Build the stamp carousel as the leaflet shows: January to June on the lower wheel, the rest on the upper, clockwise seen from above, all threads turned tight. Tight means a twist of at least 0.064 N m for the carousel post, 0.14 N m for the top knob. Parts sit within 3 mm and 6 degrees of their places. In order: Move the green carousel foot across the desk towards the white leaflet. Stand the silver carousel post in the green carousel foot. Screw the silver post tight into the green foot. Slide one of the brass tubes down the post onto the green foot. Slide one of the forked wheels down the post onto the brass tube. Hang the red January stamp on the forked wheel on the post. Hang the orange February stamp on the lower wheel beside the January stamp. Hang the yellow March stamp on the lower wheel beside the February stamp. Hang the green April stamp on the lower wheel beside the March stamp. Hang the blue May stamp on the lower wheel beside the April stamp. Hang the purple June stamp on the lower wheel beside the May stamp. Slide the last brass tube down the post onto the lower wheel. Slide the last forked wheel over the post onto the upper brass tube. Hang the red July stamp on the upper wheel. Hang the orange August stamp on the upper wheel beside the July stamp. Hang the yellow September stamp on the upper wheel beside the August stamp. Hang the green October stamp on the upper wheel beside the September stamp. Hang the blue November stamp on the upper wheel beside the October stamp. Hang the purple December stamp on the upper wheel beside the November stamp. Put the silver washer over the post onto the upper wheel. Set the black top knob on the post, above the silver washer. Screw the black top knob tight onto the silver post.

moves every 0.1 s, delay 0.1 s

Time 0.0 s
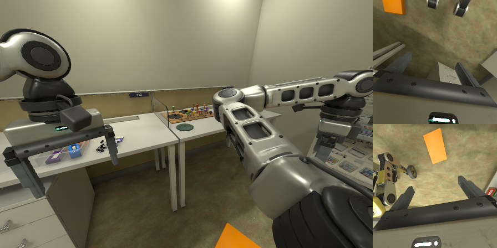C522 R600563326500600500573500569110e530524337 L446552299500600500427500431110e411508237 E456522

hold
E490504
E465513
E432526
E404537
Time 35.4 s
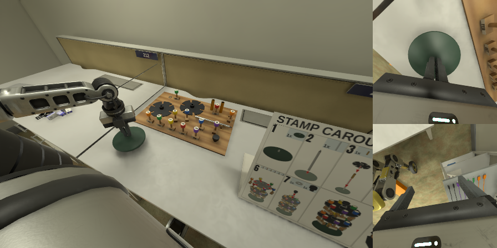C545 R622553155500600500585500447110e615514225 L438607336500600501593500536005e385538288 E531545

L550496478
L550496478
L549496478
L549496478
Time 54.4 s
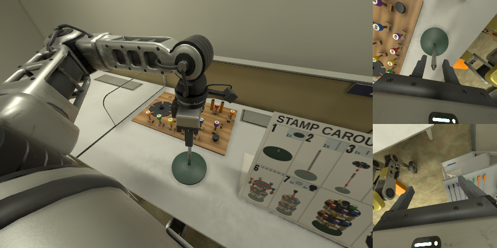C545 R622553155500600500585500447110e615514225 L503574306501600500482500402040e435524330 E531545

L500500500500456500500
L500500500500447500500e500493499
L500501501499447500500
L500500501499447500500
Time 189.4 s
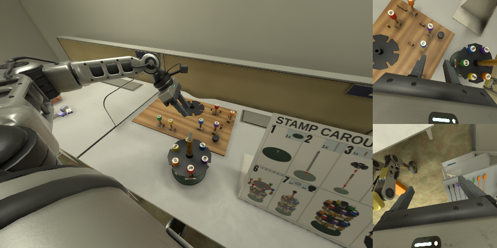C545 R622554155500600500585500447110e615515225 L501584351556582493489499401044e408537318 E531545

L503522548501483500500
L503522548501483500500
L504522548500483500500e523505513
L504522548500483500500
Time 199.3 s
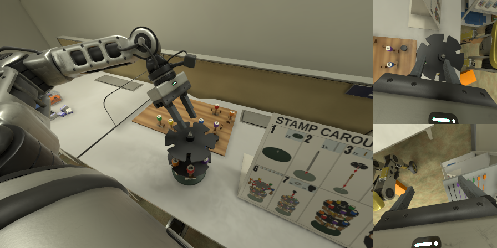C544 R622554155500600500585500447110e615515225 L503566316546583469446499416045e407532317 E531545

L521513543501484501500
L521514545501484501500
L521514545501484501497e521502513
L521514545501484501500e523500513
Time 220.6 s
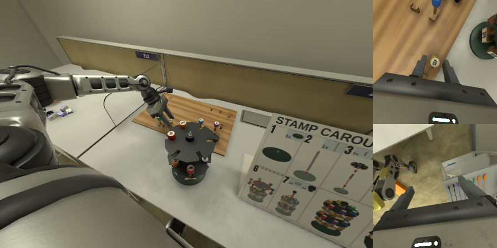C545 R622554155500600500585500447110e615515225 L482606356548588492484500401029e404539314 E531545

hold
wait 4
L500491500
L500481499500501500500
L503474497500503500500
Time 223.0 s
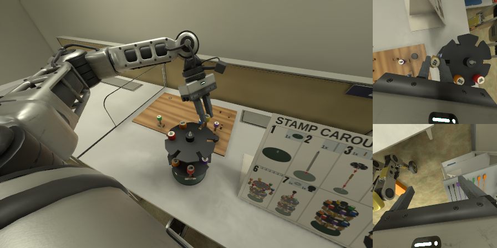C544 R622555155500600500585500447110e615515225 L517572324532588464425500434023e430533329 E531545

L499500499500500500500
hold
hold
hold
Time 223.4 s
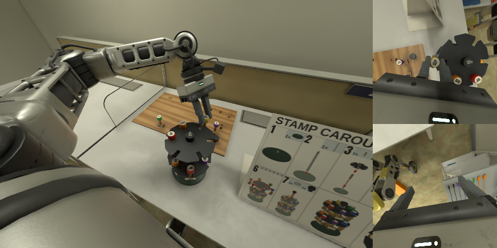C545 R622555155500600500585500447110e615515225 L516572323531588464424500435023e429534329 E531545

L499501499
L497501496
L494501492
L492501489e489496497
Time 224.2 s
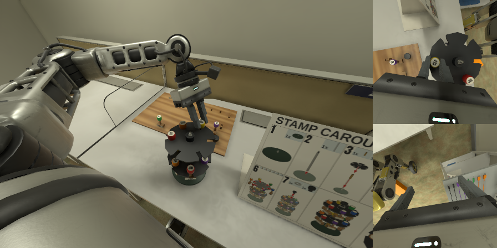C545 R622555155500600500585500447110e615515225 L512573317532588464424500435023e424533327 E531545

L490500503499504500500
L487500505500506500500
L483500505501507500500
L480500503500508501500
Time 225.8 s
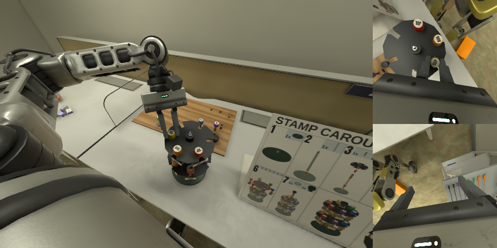C545 R622555155500600500585500447110e615515225 L489573306514588454405500470023e410533320 E531545

L500502497
L500503500
hold
L500501500500500500518
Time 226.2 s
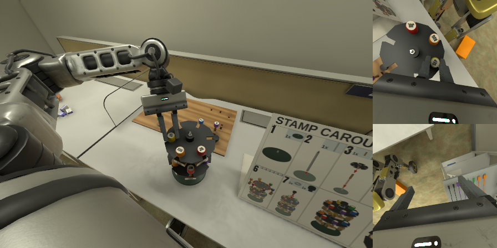C545 R622555155500600500585500447110e615515225 L489574305514588454404500472023e411534320 E531545

hold
hold
hold
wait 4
L499491504
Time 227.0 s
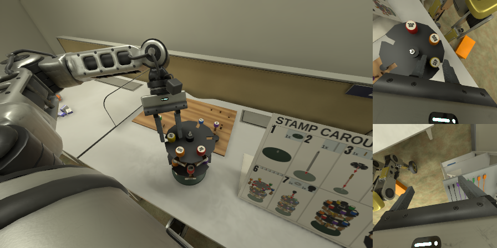C545 R622555155500600500585500447110e615515225 L489574305514588454404500472041e410534320 E531545

L497483509
L495482515500497500500
L493487520500493500500
L489499527500489500500
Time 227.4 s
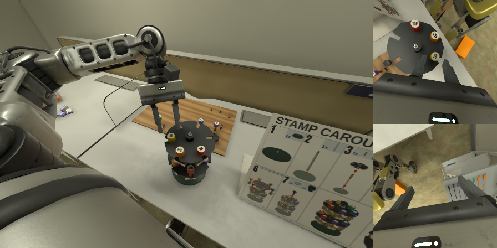C544 R622555155500600500585500447110e615515225 L487568309515588454405500469041e410533320 E531545

L486512534500485500500
L484520539500483500500
L482522542501482500500
L481522544501482500500
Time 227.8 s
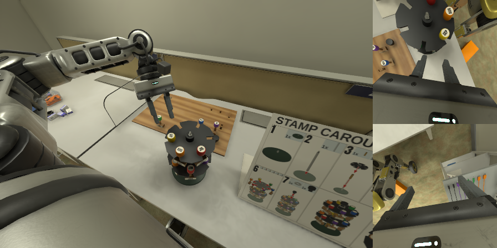C545 R622555155500600500585500447110e615515225 L481573325525587458414500448041e405533315 E531545

L481523544500481500500
L482523544500481500500
L482522544501481500500
L481522544501482500500
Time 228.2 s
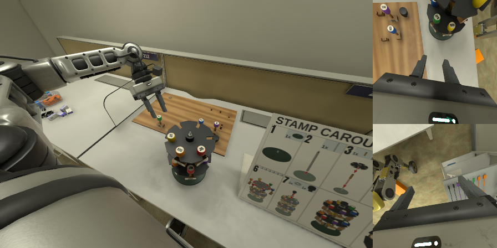C545 R622555155500600500585500447110e615515225 L473582344536587467432500426041e401535312 E531545

L482522542501482500500e502501503
L485521536500482500500e503500503
L489519529500482500500
L493521518500486501500
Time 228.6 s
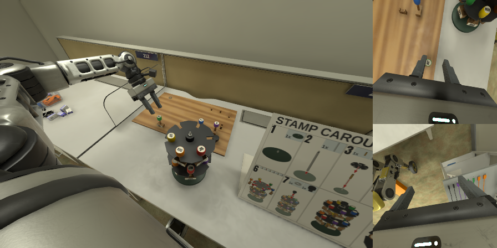C545 R622554155500600500585500447110e615515225 L466592361543587478455500411041e402536313 E531545

L497522509501490501500
L499517503501494500500
L500510500
L500505500
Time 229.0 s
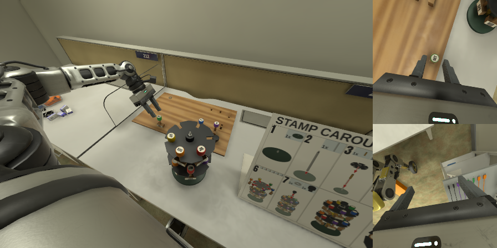C545 R622555155500600500585500447110e615515225 L465600364546588484467500406041e402537313 E531545

hold
hold
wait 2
L501502499
L503506499
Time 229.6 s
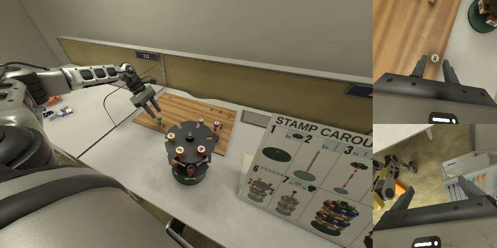C545 R622555155500600500585500447110e615515225 L465600364546588484467500406041e402537313 E531545

L505511498
L506513498
L505510498
L502505500500499500460
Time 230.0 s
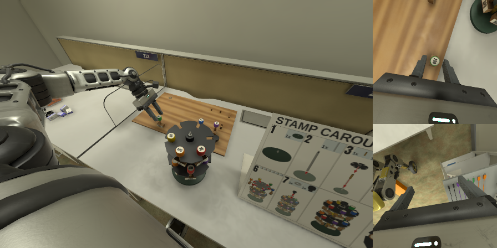C545 R622555155500600500585500447110e615515225 L467605364546588484467500406041e403538314 E531545

hold
hold
L500500500
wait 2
L500490500
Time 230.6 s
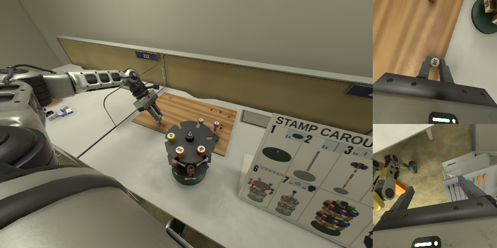C545 R622555155500600500585500447110e615515225 L467606364546588484468500405023e404539314 E531545

L501480499500501500500
L502474496500504500500
L505474492500508500500
L510477485500513500500
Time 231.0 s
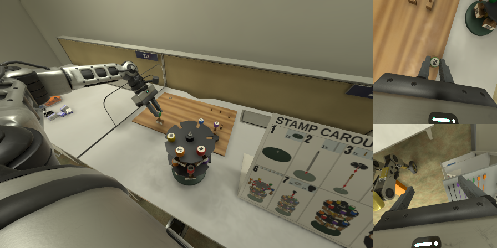C544 R622555155500600500585500447110e615515225 L468597362545588483464500407023e403537313 E531545

L514482478500516500500
L517483474500518500500
L518482471499520500500
L518482470499520500500
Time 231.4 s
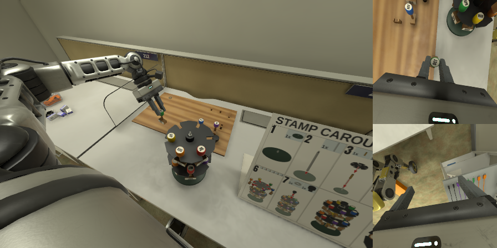C545 R622554155500600500585500447110e615515225 L474589353539588473442501418023e403536314 E531545

L518482471500519500500
L518482471500519500500
L518482471499520500500e511494510
L518482471499520500500
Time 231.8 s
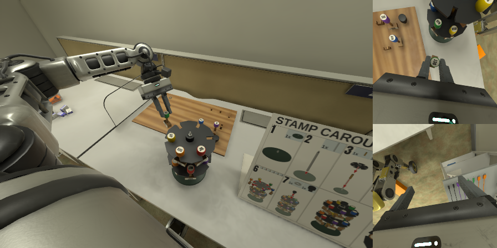C544 R622554155500600500585500447110e615515225 L481581340529588462421500439023e407535317 E531545

L518482471500518500500
L517483473500515500500
L515485477500511500500
L510489484499507500500
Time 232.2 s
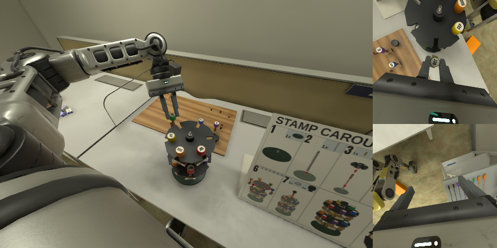C544 R622554155500600500585500447110e615515225 L489574328519588456408500460023e413533321 E531545

L506494490
hold
L501499499
hold
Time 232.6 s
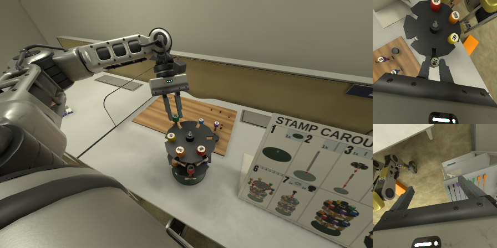C545 R622554155500600500585500447110e615515225 L491571324517588455407500464023e415533323 E531545

L500500500
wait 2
L501500498
L503500496
L505501492
L507502489
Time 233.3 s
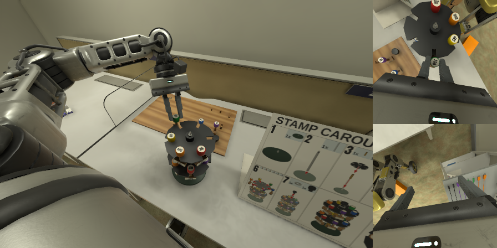C545 R622554155500600500585500447110e615515225 L492571323517588455407500464023e415533323 E531545

L507502487
L506501488500501499500
L504500492500502499500
L501500495500504500500
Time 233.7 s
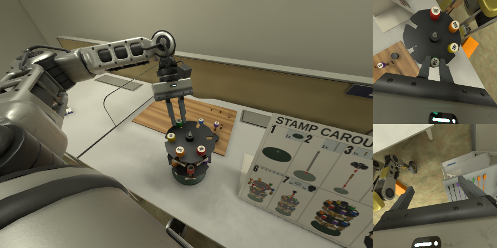C545 R622554155500600500585500447110e615515225 L494572318517588455406500465023e416533323 E531545

L497500495500509500500
L494500494500513500500
L492500493500516500500
L492500492500517500500
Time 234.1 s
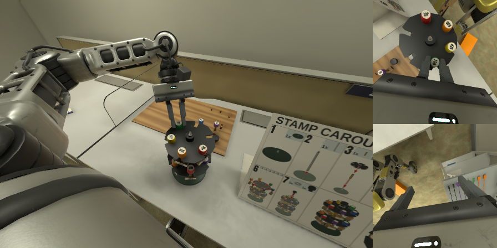C545 R622554155500600500585500447110e615515225 L493572316512588453403500476023e418533324 E531545

L493500492500518500500
L493500491500518500500
L494500491500517501500
L496500492500515501500e506498504
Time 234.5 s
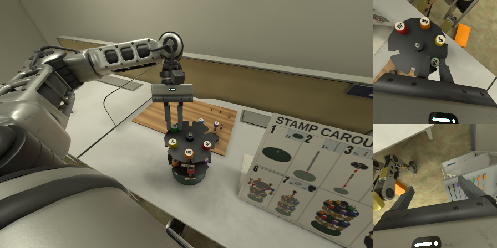C545 R622554155500600500585500447110e615515225 L490572312499588452400501503023e420534326 E531545

L498500494500511500500e505497503
L498501496500507500500
L499502499
L500503501500501500500
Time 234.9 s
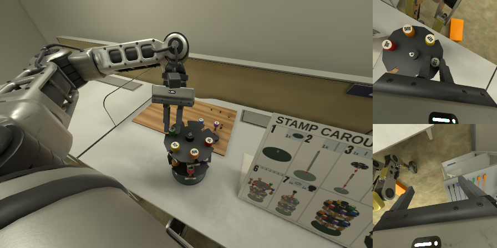C545 R622554155500600500585500447110e615515225 L489572310491588453402500520023e423533327 E531545

hold
L501501500500500500518
hold
hold
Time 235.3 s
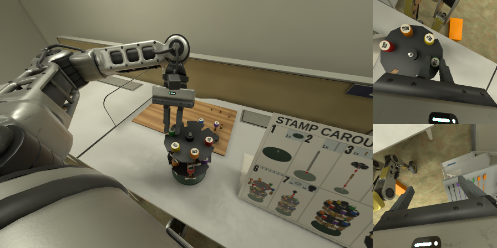C545 R622554155500600500585500447110e615515225 L489573310490588453402500521041e423533327 E531545

hold
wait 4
L500491504
L502483509501499500500
L505482514502498499500
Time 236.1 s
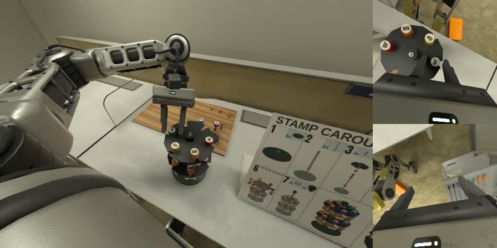C545 R622554155500600500585500447110e615515225 L489571310490588453402500521041e424533327 E531545

L509486520504497499500
L515498526507495499500
L520510532510492499500
L524518537511491499500
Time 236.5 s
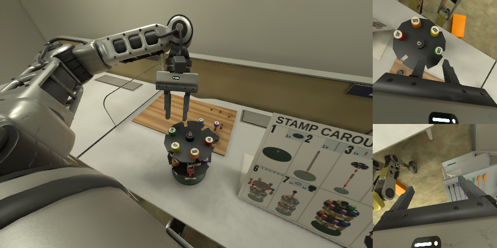C544 R622554155500600500585500447110e615515225 L493566319494591458401500516041e427530329 E531545

L526520540511491499500e519500506
L527521541512491499500e521498506
L527520542512491499500
L527520542512491500500
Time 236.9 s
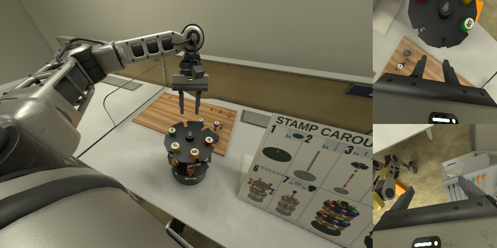C545 R622554155500600500585500447110e615515225 L504574335499596473400500502041e435531331 E531545

L527521541512491501500
L523522535512491501500
L517524527512492501500
L510532517510493501500
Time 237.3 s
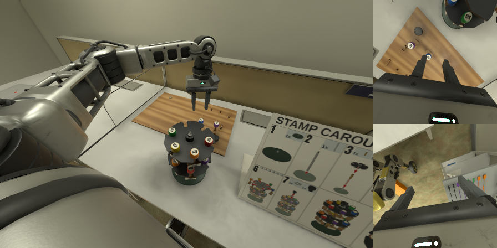C545 R622554155500600500585500447110e615515225 L515583352501599489401500489041e447533333 E531545

L505539508507495500500
L502533503504497500500
L501520500
L501509500
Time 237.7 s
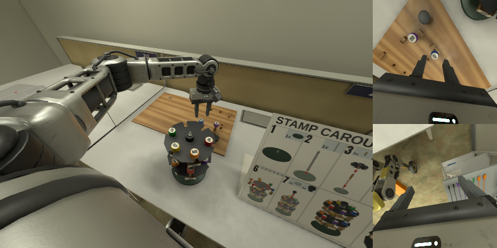C545 R622554155500600500585500447110e615515225 L518597357500600500402500481041e450538333 E531545

hold
hold
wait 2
L499504500
L499508500
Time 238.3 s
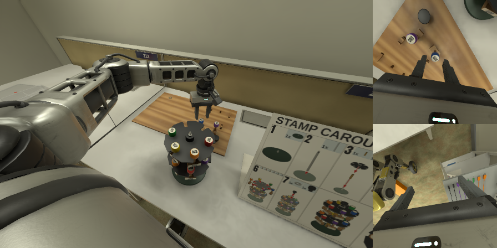C545 R622554155500600500585500447110e615515225 L518599357500600500402500481041e450539333 E531545

L500514500
L500517500
L500514500
L500507500
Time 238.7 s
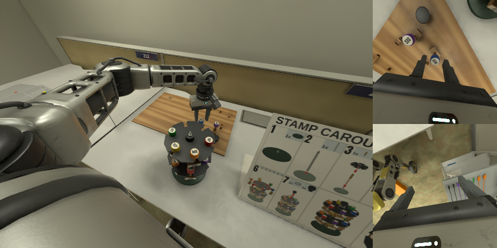C545 R622554155500600500585500447110e615515225 L518605357500600500402500481041e450541333 E531545

hold
hold
L500500500500500500460
hold
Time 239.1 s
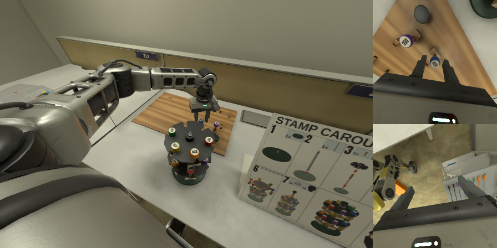C545 R622554155500600500585500447110e615515225 L518607357500600500402500481041e451542333 E531545

hold
hold
hold
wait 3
L500491500
